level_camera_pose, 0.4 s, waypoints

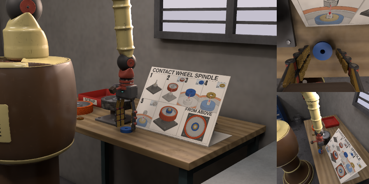R -52 478 1580, -1 100 0, 74 0 -67, 70. Base. Camera 512, 0 21 98, 100 0 0
R487619645499600500574500433070 B500500500

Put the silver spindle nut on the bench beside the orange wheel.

R486587649500600500594500467048
